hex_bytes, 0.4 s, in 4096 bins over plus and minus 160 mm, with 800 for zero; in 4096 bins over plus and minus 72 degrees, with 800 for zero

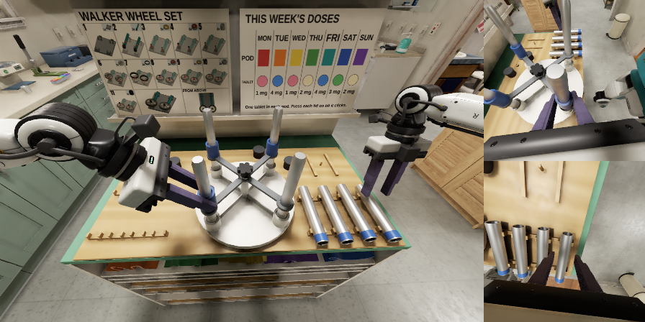R 398 415 304, 2 97 -26, 100 0 5, 50. L -76 328 222, 61 78 14, 23 0 -97, 36. Base. Head -3 44. Camera 493, 0 69 72, 100 0 0

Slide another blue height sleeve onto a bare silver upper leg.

8008008008008008009B67C480284E800800800CB2800800800800800
